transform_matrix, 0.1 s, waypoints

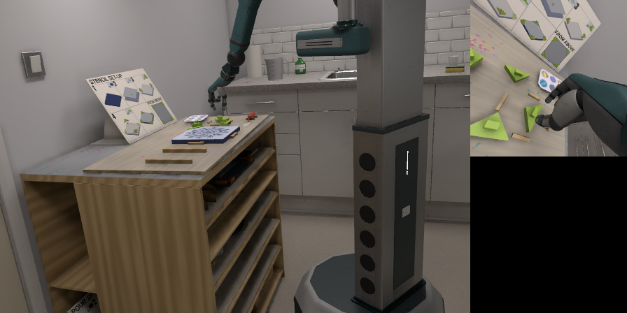R 631 180 928, 0 -5 -100, 94 34 -2, 19, tips 15 23 124, 16 71 125, 6 44 74. Base. Camera -869 1216 1227, 77 -57 -28, -61 -79 -9
matrix: -0.344 0.939 -0.002 0.631 0.938 0.344 -0.052 0.180 -0.049 -0.020 -0.999 0.928; gripper: 0.019; thumb: 0.015 0.023 0.124; index: 0.016 0.071 0.125; middle: 0.006 0.044 0.074
base: 0.000 0.000 0.000

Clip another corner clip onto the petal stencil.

matrix: -0.331 0.944 0.001 0.631 0.943 0.331 -0.038 0.180 -0.036 -0.012 -0.999 0.906; thumb: 0.015 0.024 0.124; index: 0.015 0.070 0.125
